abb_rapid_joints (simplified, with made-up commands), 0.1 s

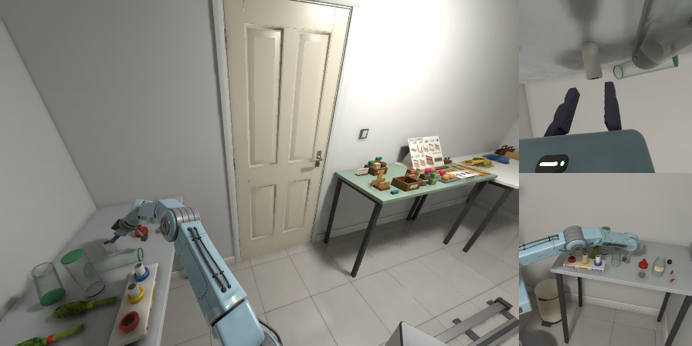R joints 20 67 26 49 13 54 -96, 835 -18 944, 47 59 -66, -78 63 0, 40. Torso joints 522. Base. Camera -11 107 1541, 49 -76 -43, -84 -54 0
MoveAbsJ [20.1,67.2,25.9,49.0,13.4,53.9,-95.6], v10, fine, tool0;
g_MoveTo 39.8;
Set_torso [521.6];
Set_base [0.0,0.0,0.0];

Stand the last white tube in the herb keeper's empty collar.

MoveAbsJ [19.2,68.4,25.6,47.4,13.2,54.0,-95.3], v80, fine, tool0;
g_MoveTo 42.8;
